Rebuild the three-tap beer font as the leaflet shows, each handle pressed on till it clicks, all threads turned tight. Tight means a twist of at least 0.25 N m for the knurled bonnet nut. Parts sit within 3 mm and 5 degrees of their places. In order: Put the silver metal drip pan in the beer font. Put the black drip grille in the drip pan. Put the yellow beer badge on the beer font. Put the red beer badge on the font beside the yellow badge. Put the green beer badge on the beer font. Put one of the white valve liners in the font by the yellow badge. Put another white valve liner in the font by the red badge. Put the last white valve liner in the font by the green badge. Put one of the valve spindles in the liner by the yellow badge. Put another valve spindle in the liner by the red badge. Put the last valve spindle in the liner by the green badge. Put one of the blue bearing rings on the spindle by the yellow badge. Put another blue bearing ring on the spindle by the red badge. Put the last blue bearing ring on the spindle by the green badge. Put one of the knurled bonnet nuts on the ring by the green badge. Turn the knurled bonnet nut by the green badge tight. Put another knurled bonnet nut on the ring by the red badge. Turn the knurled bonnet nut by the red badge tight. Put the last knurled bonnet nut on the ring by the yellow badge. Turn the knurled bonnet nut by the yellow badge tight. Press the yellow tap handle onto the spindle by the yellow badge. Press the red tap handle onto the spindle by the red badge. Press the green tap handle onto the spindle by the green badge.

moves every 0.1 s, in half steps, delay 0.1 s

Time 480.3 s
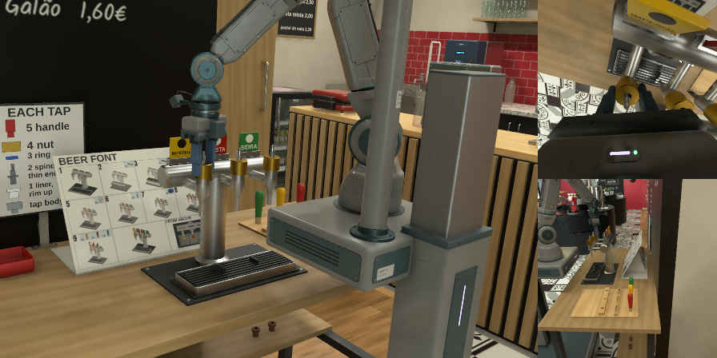C514 R468578560499600501558500582040e535461568

R498502507498604500500
R498502507498566500500
R498500507498526500500
hold
hold
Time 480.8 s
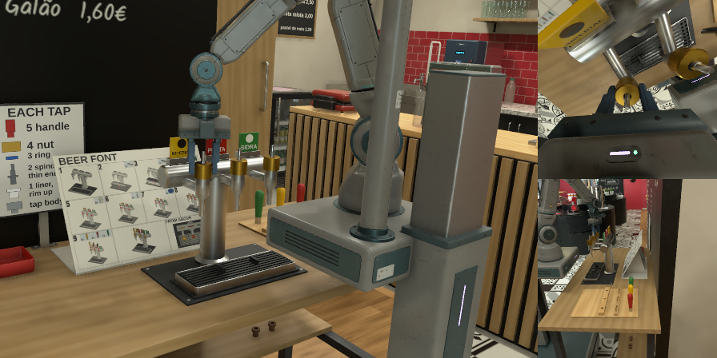C514 R468578560500600500597500525040e535461566

R498500507500508500500
R498500507500516500500
R498500507500520500500
R498500507500520500500
R498500507500520500500
